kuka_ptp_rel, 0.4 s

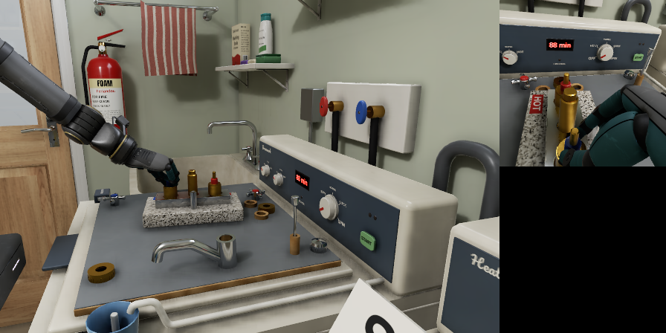R joints -33 4 -5 130 -94 21 163, 486 168 102, 38 46 -80, 78 -62 1, 7, tips 13 24 104, 13 51 105, 6 37 55. Torso joints 578. Base. Camera 414 -615 335, 31 92 -25, 95 -32 0

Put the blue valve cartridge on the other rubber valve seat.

PTP_REL {A1 0.01, A2 -0.48, A3 0.05, A4 0.00, A5 1.24, A6 0.04, A7 -1.33}
GRIP(21.0)
SET_thumb({thumb_x 0.7, thumb_y -8.8, thumb_z 0.6})
SET_index({index_x -0.8, index_y 8.7, index_z 0.7})
SET_middle({middle_x 0.0, middle_y 0.3, middle_z 2.5})
